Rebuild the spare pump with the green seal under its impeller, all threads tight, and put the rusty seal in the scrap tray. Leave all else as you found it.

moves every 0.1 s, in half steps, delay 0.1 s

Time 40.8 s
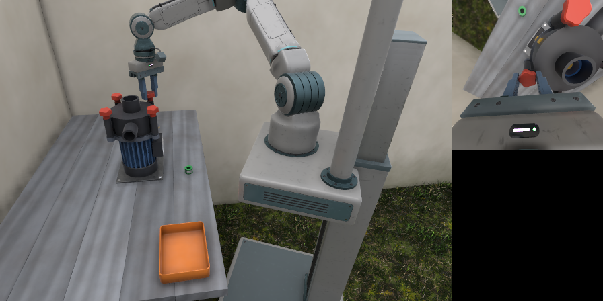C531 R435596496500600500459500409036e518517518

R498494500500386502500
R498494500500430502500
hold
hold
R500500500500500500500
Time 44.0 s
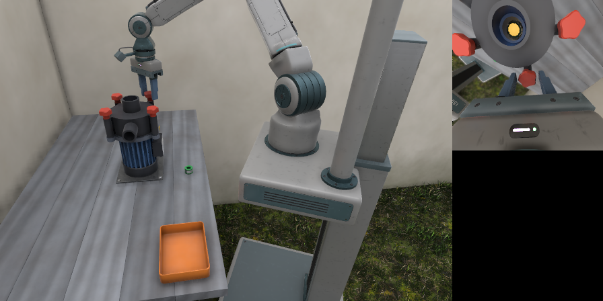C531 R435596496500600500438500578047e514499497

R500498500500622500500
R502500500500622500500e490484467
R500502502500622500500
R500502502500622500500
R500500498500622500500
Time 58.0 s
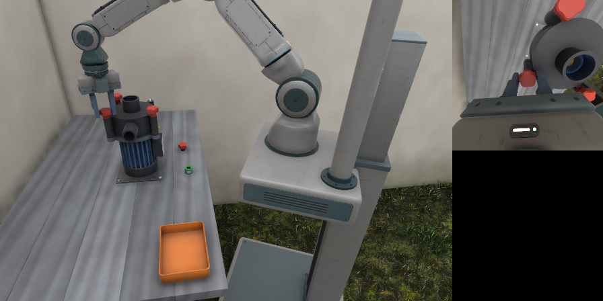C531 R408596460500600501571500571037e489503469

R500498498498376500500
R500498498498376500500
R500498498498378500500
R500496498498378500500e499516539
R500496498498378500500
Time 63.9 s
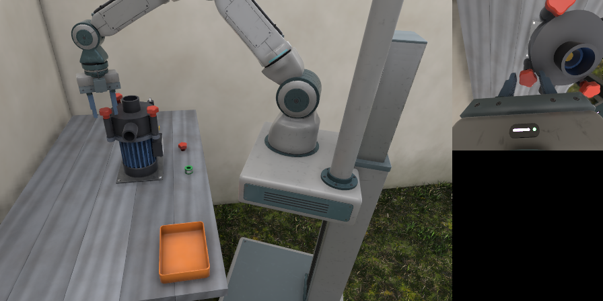C531 R408596460500600500597500524048e489502463

R502500501502626500500
R500500500500626500500
R500500500500626500500
R500500500500626500500e498500472
R500500500500596500500
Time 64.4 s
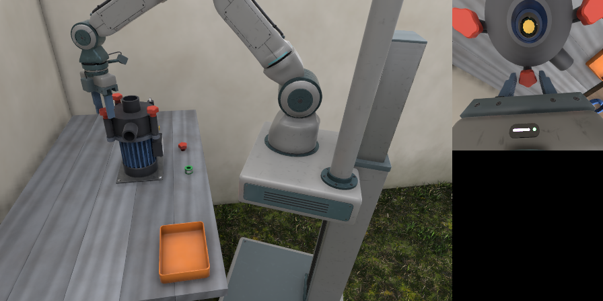C531 R408596460500600500565500424048e488501455

R500500500500550500479
hold
hold
hold
hold
R500500500500468500500
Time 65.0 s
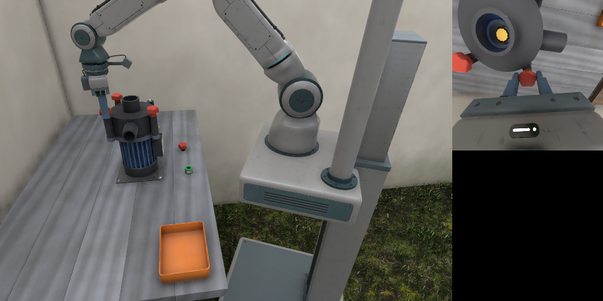C531 R408596460500600500537500407036e488501454

R500500500500420500500
R500500500500384500500
R500500500500372500500
R500500500500370500500
R500500500500370500500e501504539
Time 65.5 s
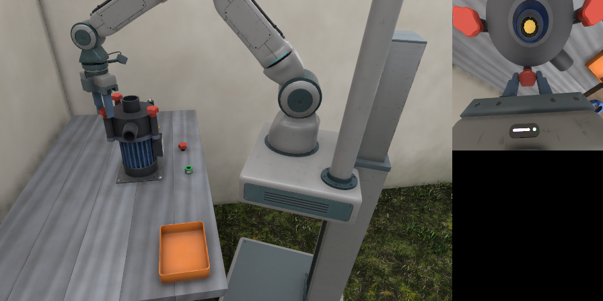C531 R408596460500600500592500462036e488501460

R500500500500370500500
R500500500498370500500
R500500500498370500500
R500500500498370500500
R498500500498372500500e501514541
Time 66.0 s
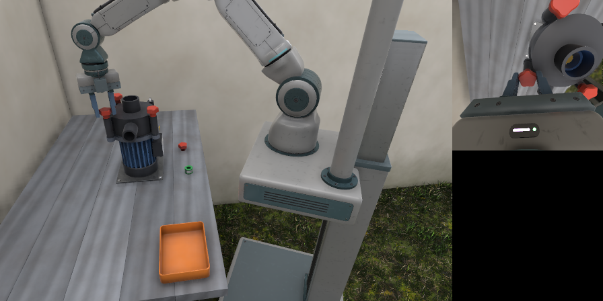C531 R408596460500600501574499567036e489503469

R498498500498372500500
R498498499498370500500
R498498499498370500500
R498498499498370500500e499520541
R498498499498370500500
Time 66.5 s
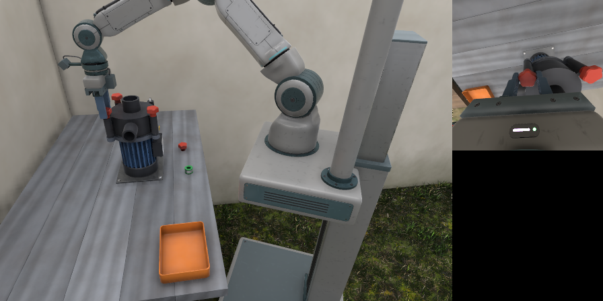C531 R408596460500600501472499596036e489507478

R498498499498370500500
R498498499498372500500
R498498499498372500500e497526540
R498498499498370500500
R498496499498370500500
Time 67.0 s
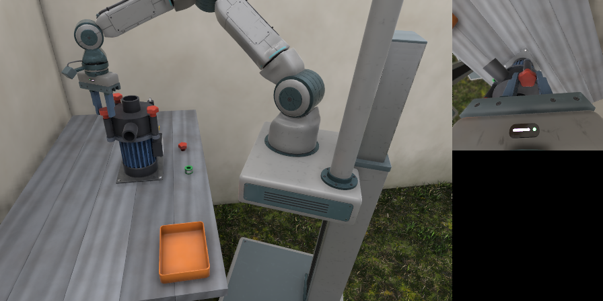C531 R408596460500600501401500516036e488512488

R498496499498370500500
R498496499500370500500e494534534
R498496499500370500500
R498496499500370500500
R498496500500370500500
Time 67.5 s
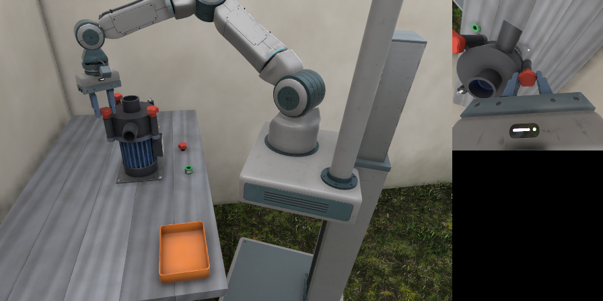C531 R408596460500600500443500418036e487520496

R498496500500370500500e494536526
R498496500500372500500
R498496500500402500500
R498496500500450502500
hold
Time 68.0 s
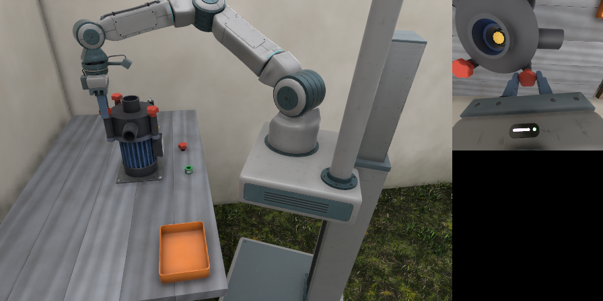C531 R408596460500600500538500407036e486527500

hold
R500500500500500500500
hold
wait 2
R500500500500502500511
hold
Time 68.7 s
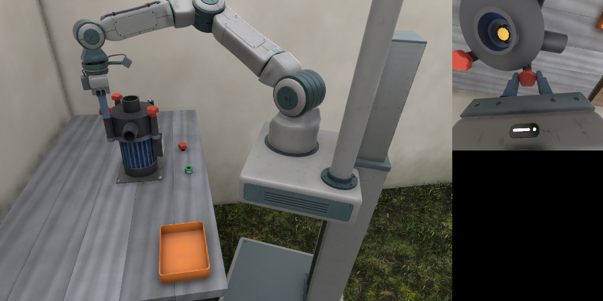C531 R408596460500600500539500408048e486527500

R500500500500506500500
R500498500500542500500
R498496500500586500500
R500496498500616500500e503472479
R500498498500622500500
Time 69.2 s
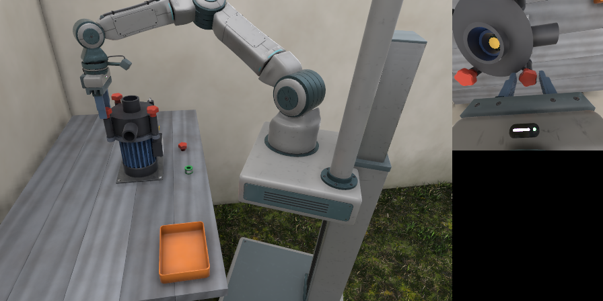C531 R408596460500600500491500400047e487523497

R500500500500622500500
R500500502500622500500
R502500500500622500500
R500500500500624498500e504474474
R500500500500624498500
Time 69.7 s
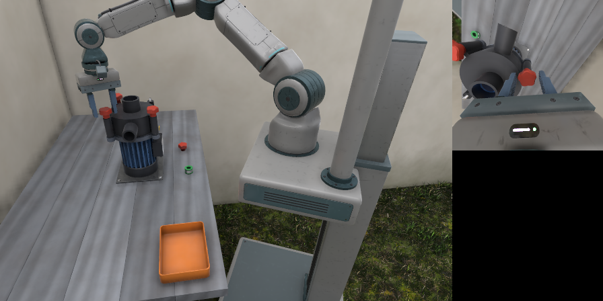C531 R408596460500600500408500460047e488515490

R500500500500622500500
R502500500500622500500
R502500500500622500500e503480469
R500500500500622498500
R500500500500622498500
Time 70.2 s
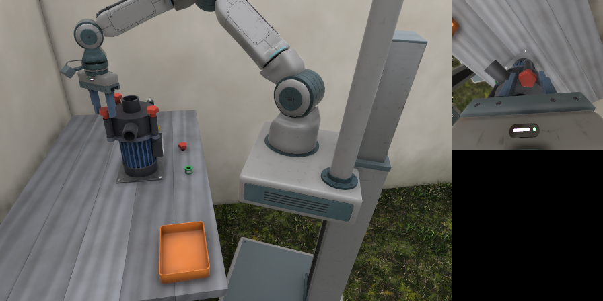C531 R408596460500600500420500561047e489509482

R500498500500624500500
R500500500500624500500
R500500500500622500500e499486469
R500500500500622500500
R502500500500622498500
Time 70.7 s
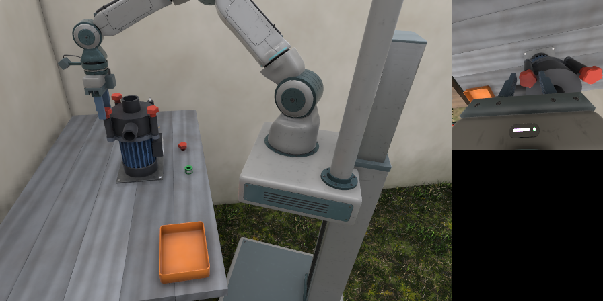C531 R408596460500600500515500599047e489505474

R502500500500622498500
R500500500502622500500
R500500500502622500500e499490469
R502500500500622500500
R500502502500622500500
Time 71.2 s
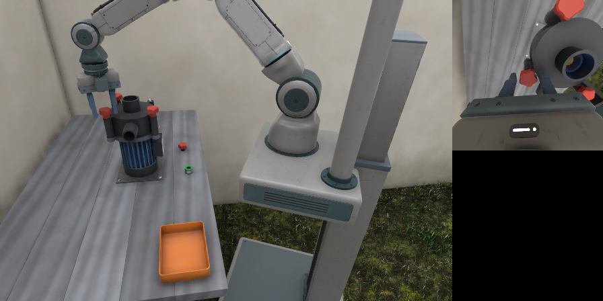C531 R408596460500600500594500535047e489502465

R500500500500624500500
R500498498500624500500
R500500500500622500500
R500500502500622500500e498498474
R500500500500622500500
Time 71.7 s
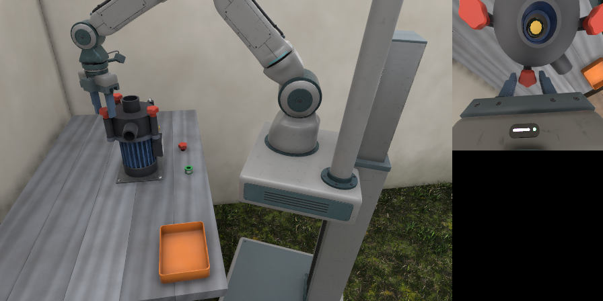C531 R408596460500600500576500435047e488501457

R500500502502618500500
R500500500502580500500
R500500500500534500479
hold
hold
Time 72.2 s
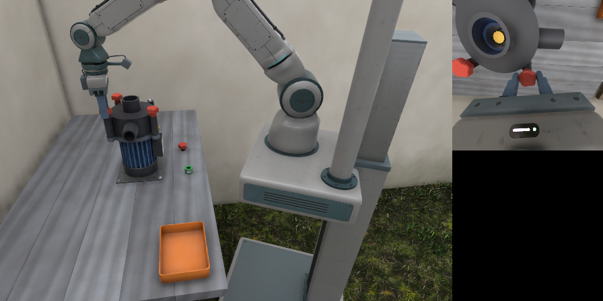C531 R408596460500600500528500404037e488501452

hold
R502500500500494498500
R502500500500458500500
R502500500500412500500
R502500500500384500500
R502500501500378500500e503504538
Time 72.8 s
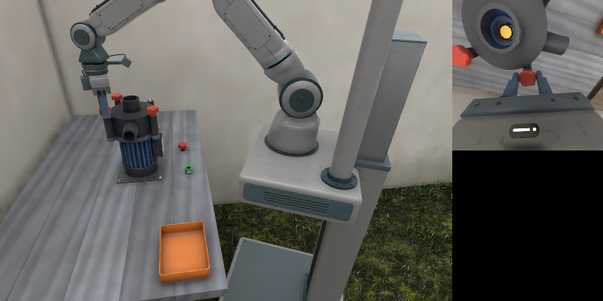C531 R408596460500600500563500422037e488501456

R502500501500378500500
R500500502500376500500
R500500502500376500500
R500498502500378500500
R500498500500378500500
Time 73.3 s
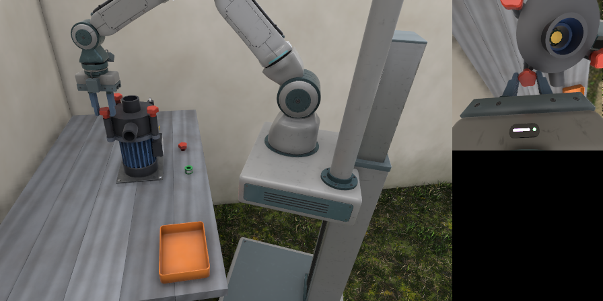C531 R408596460500600500598500518037e489502464

R498498500500378500500e501508539
R498498500498376500500
R498498500498376500500
R498498500500378500500
R498498500498378500500
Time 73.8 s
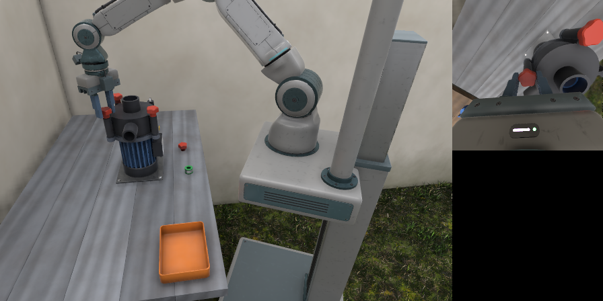C531 R409596460500600500532500595037e489504473

R498498500498378500500
R498498499498378500500e499520539
R498498499498378500500
R498498499498376500500
R498496499498376500500
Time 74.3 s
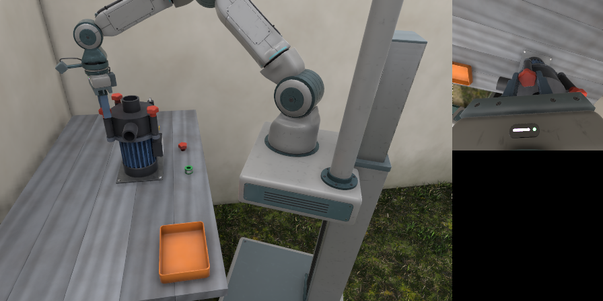C531 R409596460500600501433500574037e489508482

R498496499498376500500
R498496499498378500500e496528538
R498496499498378500500
R498496499498378500500
R498496499498376500500
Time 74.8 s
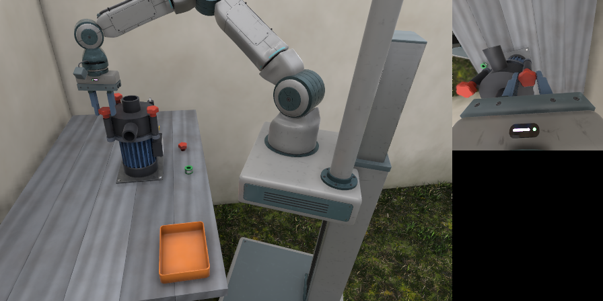C531 R408596460500600500403500477037e488515490

R500496498498376500500e495530532
R500496498498378500500
R500496498499378502500
R500496498499378502500e494532528
R500496498500376500500
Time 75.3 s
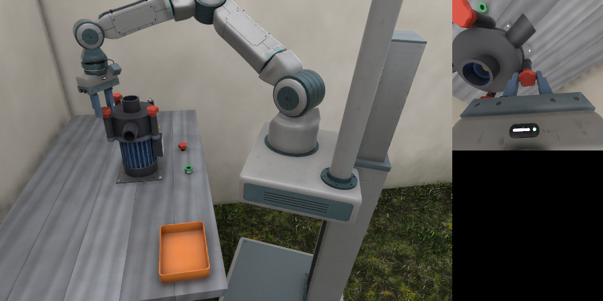C531 R408596460500600500473500404037e487522497

R500496500499382502500
R500496500499420502500
R500496500500464500500
hold
hold
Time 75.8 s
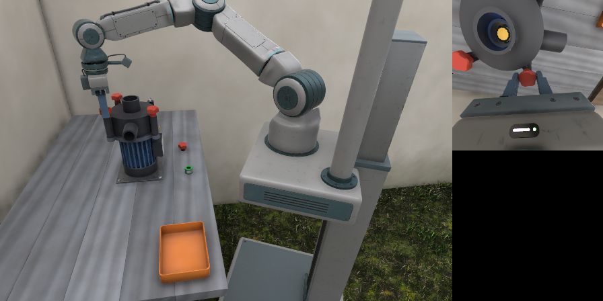C531 R408596460500600500540500408037e486526500

R500500500500500500500
hold
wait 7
R500500500500500500511
hold
hold
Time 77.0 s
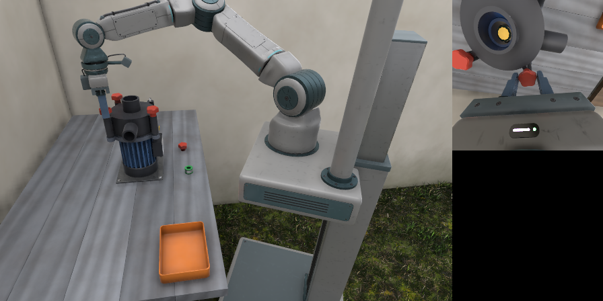C531 R408596460500600500540500408048e486526500

hold
R500498500500526500500
R500496500498572500500
R500496500500608500500
R500498500500622500500e505470478
R500498500500622500500
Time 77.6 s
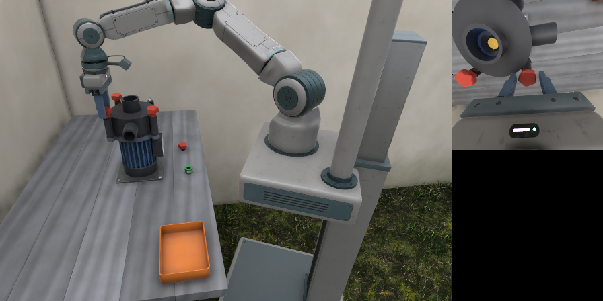C531 R408596460500600500489500401048e487521496

R500500500500622500500
R500498500500622500500
R500500500500624498500e504474472
R500500500500622498500
R500500500500622500500
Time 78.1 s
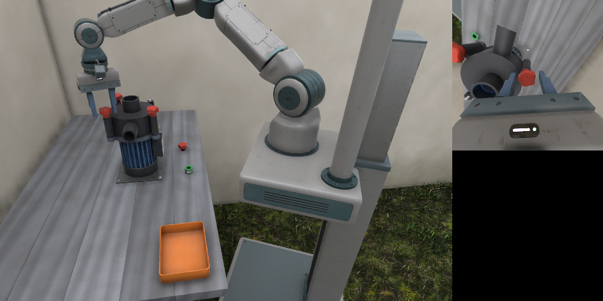C531 R408596460500600500407500462048e488514489

R501498498500622500500
R502500500500624500500e503478470
R500502502500622498500
R500502502500622498500
R500500500500622500500
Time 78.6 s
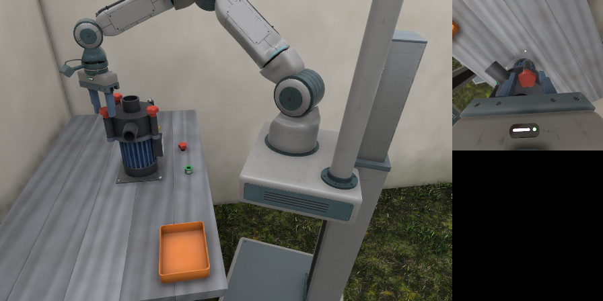C531 R408596460500600500422500562048e489508481

R500498498502622500500
R502500500500622500500e501486467
R500500500500624500500
R502500501500624500500
R500498500500622498500
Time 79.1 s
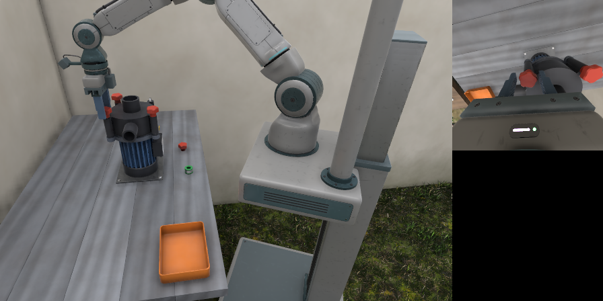C531 R408596460500600500517500598048e489504472

R500500500500622498500
R500500500500622500500e498492472
R500500500500622500500
R502500500500622500500
R500500500502622500500
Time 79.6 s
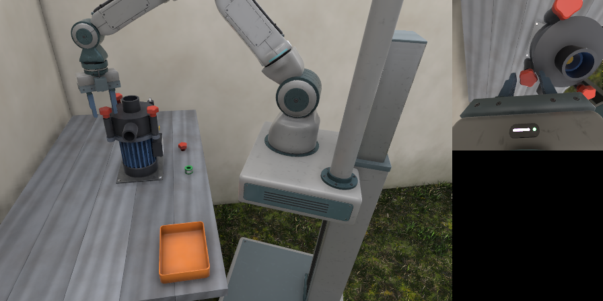C531 R408595460500600500594500533048e489502464

R500500500502622500500
R500500500500622500500
R500500502500624500500e498498474
R502500500500624500500
R500500500500622500500
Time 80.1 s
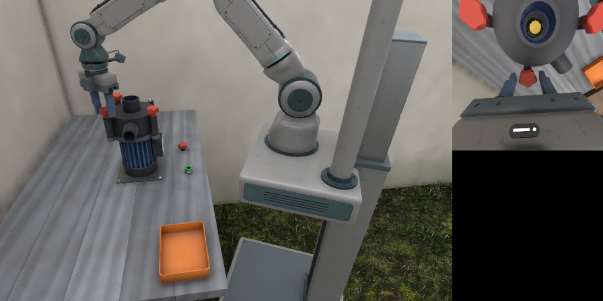C531 R408595460500600500574500433048e488501456

R500500500500596500500
R500500500502552500500
R500500502502516500479
hold
R500500500
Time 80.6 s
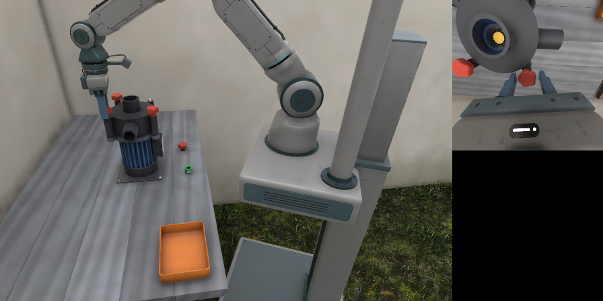C531 R408595460500600500528500404036e488501452

hold
R500500500500474500500
R500500500498428500500
R500500500498392500500
R500500500500378500500e502502536
